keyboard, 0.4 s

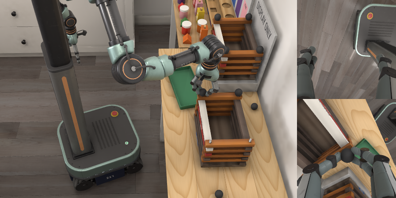R 228 1061 921, -1 100 0, -87 -1 50, 18, tips 0 -18 144, 12 17 145, -12 17 145. L -407 1367 1478, 0 100 0, 36 0 -93, 126, tips 0 75 145, 12 -74 147, -12 -74 147. Base. Camera 2044, 1 77 64, 100 -1 0

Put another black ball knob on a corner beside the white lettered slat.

R> a1 s2 e49 x15
